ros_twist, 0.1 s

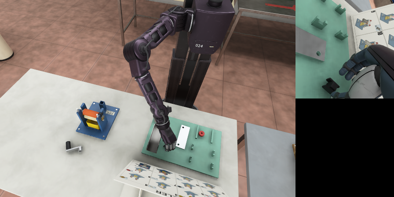R 547 -151 51, 10 -10 -99, 69 72 -1, 30, tips 13 18 104, 18 60 105, 3 61 105, -11 61 102, -23 62 92. Base. Camera 891 -237 860, -60 -4 -80, -9 100 3

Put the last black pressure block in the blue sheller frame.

twist: {linear: {x: 0.001, y: 0.003, z: 0.000}, angular: {x: 0.00, y: 0.00, z: 0.00}}
gripper: {position: 0.029}
thumb: {thumb_x: 0.000, thumb_y: 0.000, thumb_z: 0.000}
index: {index_x: 0.000, index_y: 0.000, index_z: 0.000}
middle: {middle_x: 0.000, middle_y: 0.000, middle_z: 0.000}
ring: {ring_x: 0.000, ring_y: 0.000, ring_z: 0.000}
little: {little_x: 0.000, little_y: 0.000, little_z: 0.000}
cmd_vel: {linear: {x: 0.000, y: 0.000}, angular: {z: 0.00}}
